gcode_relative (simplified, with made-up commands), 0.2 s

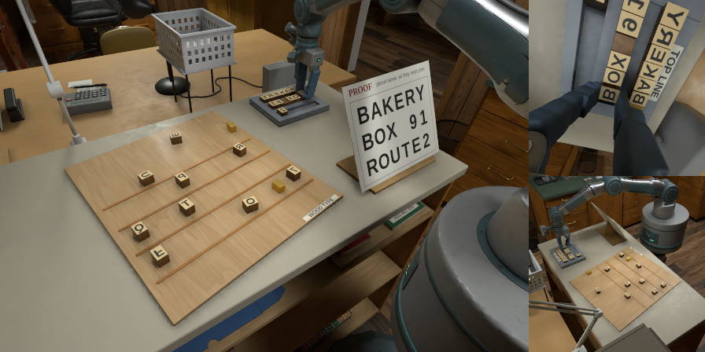R 721 -299 40, 1 0 -100, 98 -21 1, 26. Base. Camera 140 489 514, 51 -55 -66, -72 -70 3

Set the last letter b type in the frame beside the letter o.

G91 G1 X0.4 Y2.4 Z-4.2 A0.0 B0.0 C0.0 S16.6
